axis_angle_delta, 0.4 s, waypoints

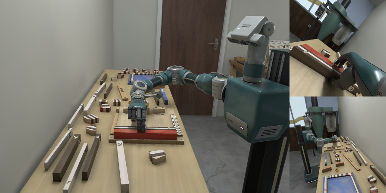R 464 -128 869, 14 50 -85, 21 83 52, 48, tips 15 16 124, 24 80 126, 6 77 125, -10 41 66, -22 39 59. Base. Camera 707 758 1316, -27 -91 -32, -96 27 3

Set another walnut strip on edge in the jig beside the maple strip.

position: -0.1 -0.6 0.8; rotation: -0.66 -0.03 0.75 0.3; gripper: 4.0; thumb: 0.0 -0.1 0.1; index: 0.0 -1.2 0.0; middle: 0.0 -0.7 0.0; ring: 0.0 0.0 0.0; little: 0.0 0.0 0.0
base: 0.0 0.0 0.0
